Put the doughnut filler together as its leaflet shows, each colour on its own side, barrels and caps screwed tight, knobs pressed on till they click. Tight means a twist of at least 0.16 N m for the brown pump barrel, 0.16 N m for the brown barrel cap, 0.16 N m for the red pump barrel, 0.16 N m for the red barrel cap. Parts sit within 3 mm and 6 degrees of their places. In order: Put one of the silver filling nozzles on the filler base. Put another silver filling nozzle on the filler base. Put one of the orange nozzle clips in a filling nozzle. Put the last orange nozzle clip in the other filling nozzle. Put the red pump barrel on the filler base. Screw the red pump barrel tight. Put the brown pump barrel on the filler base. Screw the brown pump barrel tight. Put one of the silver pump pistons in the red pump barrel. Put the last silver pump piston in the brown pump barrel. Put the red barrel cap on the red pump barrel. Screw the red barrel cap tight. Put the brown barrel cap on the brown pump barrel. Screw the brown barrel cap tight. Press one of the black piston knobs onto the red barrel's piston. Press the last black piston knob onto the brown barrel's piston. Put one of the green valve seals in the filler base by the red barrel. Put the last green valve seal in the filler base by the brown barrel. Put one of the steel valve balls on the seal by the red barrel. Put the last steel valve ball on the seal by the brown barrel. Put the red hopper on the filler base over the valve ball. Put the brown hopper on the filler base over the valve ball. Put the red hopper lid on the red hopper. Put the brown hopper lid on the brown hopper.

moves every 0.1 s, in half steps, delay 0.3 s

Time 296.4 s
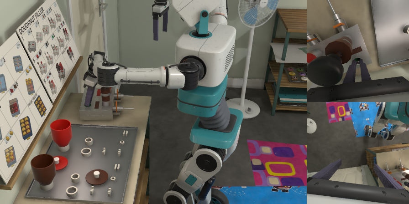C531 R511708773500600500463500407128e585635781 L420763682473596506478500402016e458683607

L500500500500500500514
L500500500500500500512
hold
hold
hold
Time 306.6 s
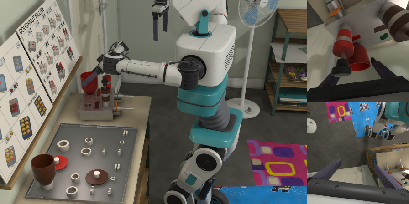C531 R511708773500600500463500407128e585635781 L416745714431570516478500402102e461682630

L500498500
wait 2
L516478495
L535454491500500500508
L539436492e501460490
L534430485e503454490
L519450451e494468453
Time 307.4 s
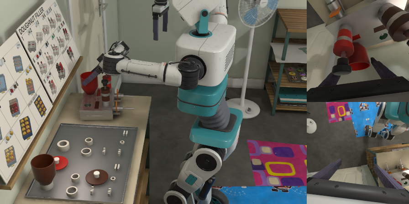C531 R511708773500600500463500407128e585635781 L417743713431570516478500402102e460680629

L502476414e488482415
L492496391e490492395
L491508385e498498391
L493512385e506502388
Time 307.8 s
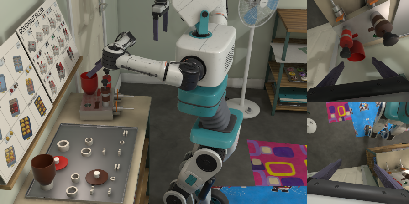C531 R511708774500600500463500407128e585635781 L425730708431570516478500402110e460672623

L493514383e515510383
L493512383e525512382
L493514383e537512385
L495512385e549514386
